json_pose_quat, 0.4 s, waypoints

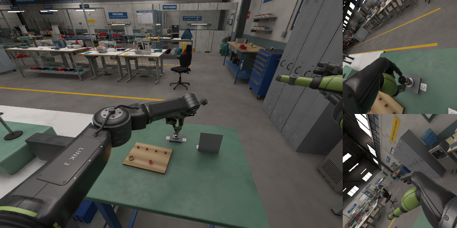R 478 -187 448, 84 55 2, 54 -83 11, 96, tips 15 -12 123, 21 106 124, 4 106 125, -13 107 122, -28 104 102. L 671 137 81, -2 1 -100, -68 -73 0, 15, tips 13 -26 124, 17 -67 125, 7 -45 69, -10 -41 62, -21 -40 56. Base. Camera 111 20 538, 81 21 -54, 25 -97 0
{"right": {"position": [0.478, -0.187, 0.448], "rotation": [0.165, -0.658, -0.236, -0.695], "gripper": 0.096, "thumb": [0.015, -0.012, 0.123], "index": [0.021, 0.106, 0.124], "middle": [0.004, 0.106, 0.125], "ring": [-0.013, 0.107, 0.122], "little": [-0.028, 0.104, 0.102]}, "left": {"position": [0.671, 0.137, 0.081], "rotation": [0.003, -0.930, 0.367, 0.010], "gripper": 0.015, "thumb": [0.013, -0.026, 0.124], "index": [0.017, -0.067, 0.125], "middle": [0.007, -0.045, 0.069], "ring": [-0.010, -0.041, 0.062], "little": [-0.021, -0.040, 0.056]}, "base": [0.000, 0.000, 0.000]}

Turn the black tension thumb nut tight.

{"right": {"rotation": [0.165, -0.659, -0.237, -0.695]}, "left": {"gripper": 0.000, "thumb": [0.015, -0.032, 0.124], "index": [0.016, -0.059, 0.125], "middle": [0.007, -0.045, 0.068]}}
